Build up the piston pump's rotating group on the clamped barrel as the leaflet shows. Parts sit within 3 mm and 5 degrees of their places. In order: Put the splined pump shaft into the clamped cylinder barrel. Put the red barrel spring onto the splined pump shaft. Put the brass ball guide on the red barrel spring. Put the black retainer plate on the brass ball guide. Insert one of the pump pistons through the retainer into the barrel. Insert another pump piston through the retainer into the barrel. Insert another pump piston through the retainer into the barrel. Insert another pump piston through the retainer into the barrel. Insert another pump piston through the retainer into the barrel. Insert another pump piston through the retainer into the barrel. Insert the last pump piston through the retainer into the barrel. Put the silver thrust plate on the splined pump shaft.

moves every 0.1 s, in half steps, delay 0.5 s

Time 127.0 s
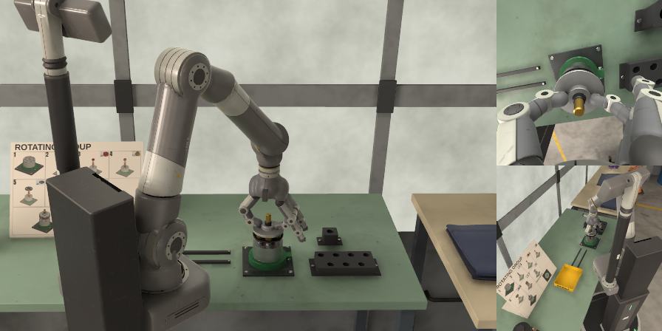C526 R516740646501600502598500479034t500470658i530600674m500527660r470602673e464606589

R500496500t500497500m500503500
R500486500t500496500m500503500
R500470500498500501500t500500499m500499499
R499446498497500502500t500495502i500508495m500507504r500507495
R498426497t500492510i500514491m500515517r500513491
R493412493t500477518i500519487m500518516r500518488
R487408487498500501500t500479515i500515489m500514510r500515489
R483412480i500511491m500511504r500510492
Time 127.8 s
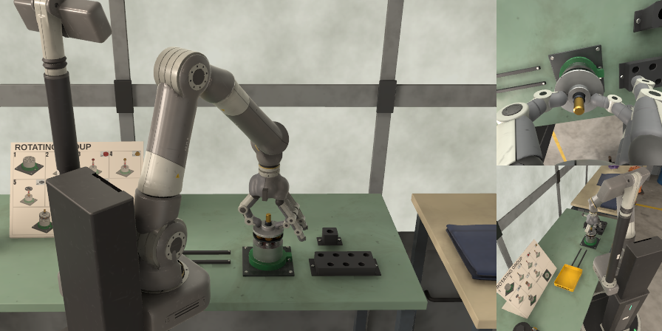C526 R516739646501600502598499478040t500467658i530600674m500530660r470602673e464606589

R482422478t500493503i500507494r500506495
R484444482
R491466489
R497486495
R499496498
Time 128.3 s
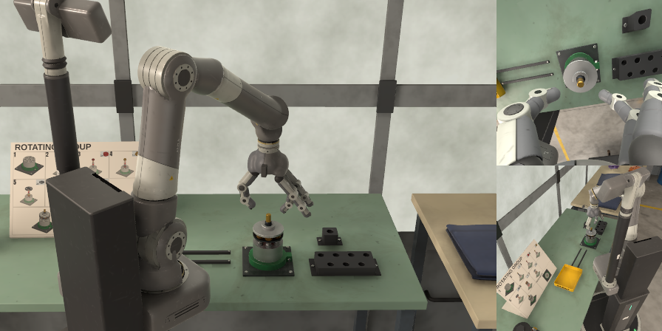C526 R514718644500600501598500478075t500449673i530617663m500548676r470618662e456603578

hold
hold
hold
hold
hold
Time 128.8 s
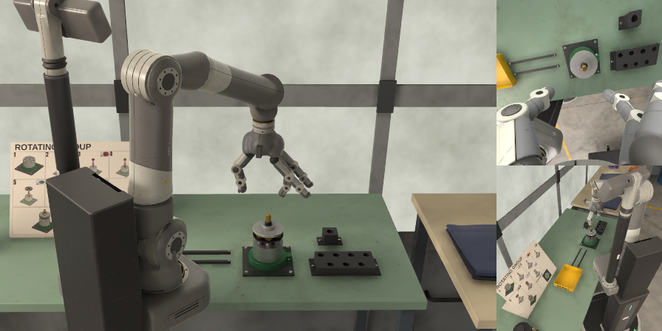C526 R511705640500600500598500479089t500442676i530624657m500555678r470625657e450602569

hold
hold
hold
hold
hold
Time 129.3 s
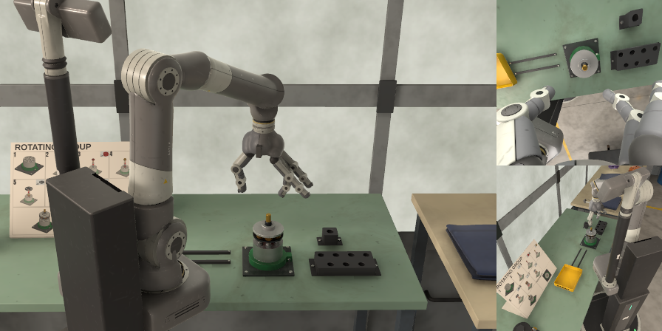C526 R511705640500600500598500479089t500442676i530624657m500555678r470625657e450602570

hold
hold
hold
hold
hold
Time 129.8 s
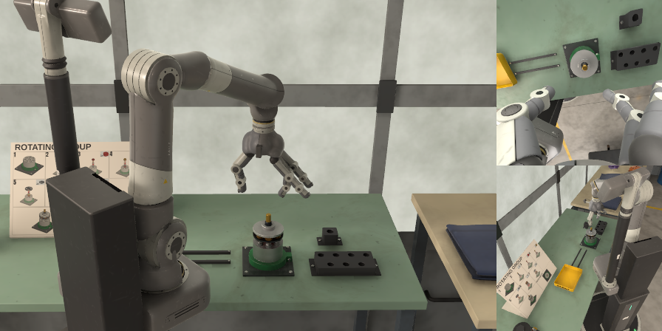C526 R511705640500600500598500479089t500442676i530624657m500555678r470625657e450602570

done
